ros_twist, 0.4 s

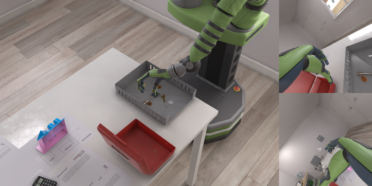R 653 -122 582, 75 66 -7, 66 -75 1, 118, tips 15 -28 141, 23 110 144, 6 110 144. L 729 117 177, 33 -18 -93, -48 82 -32, 44, tips 15 -11 147, 23 -70 144, 6 -71 144. Camera 1570 832 1345, -50 -46 -73, -67 74 -1

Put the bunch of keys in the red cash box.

right_twist: {linear: {x: 0.000, y: 0.000, z: 0.000}, angular: {x: 0.00, y: 0.00, z: 0.00}}
right_gripper: {position: 0.118}
right_thumb: {thumb_x: 0.000, thumb_y: 0.000, thumb_z: 0.000}
right_index: {index_x: 0.000, index_y: 0.000, index_z: 0.000}
right_middle: {middle_x: 0.000, middle_y: 0.000, middle_z: 0.000}
left_twist: {linear: {x: -0.128, y: -0.066, z: -0.100}, angular: {x: 0.26, y: 0.24, z: -0.57}}
left_gripper: {position: 0.045}
left_thumb: {thumb_x: 0.000, thumb_y: 0.000, thumb_z: 0.000}
left_index: {index_x: 0.000, index_y: 0.000, index_z: 0.000}
left_middle: {middle_x: 0.000, middle_y: 0.000, middle_z: 0.000}
